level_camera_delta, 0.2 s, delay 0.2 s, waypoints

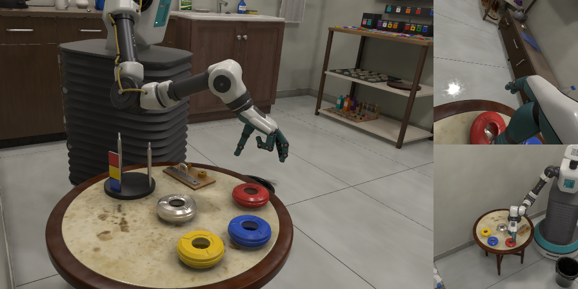R 140 395 916, 1 100 0, 99 -1 -11, 96, tips 15 -12 123, 24 105 124, 6 106 125, -10 40 67, -22 39 60. Base. Camera 1030, 2 38 93, 100 -6 0

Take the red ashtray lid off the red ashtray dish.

R486557471500482498500t500500500m499500500r500500500l500500500 B500500500
